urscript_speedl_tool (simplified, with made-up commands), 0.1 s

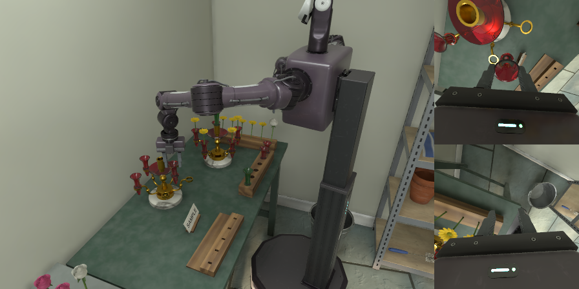R 347 793 1731, 0 100 0, 100 0 9, 44. L -202 727 1083, 0 100 0, 100 0 0, 46. Base. Camera 984, -1 51 86, 100 3 0

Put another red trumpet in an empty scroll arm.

right: speedl(in_tool([0.000, 0.000, 0.000, 0.00, 0.00, 0.00]), a=5)
right: rq_move(153)
left: speedl(in_tool([-0.081, -0.112, 0.028, 0.00, 0.00, 0.00]), a=5)
left: rq_move(155)
set_base([0.000, 0.000, 0.00])
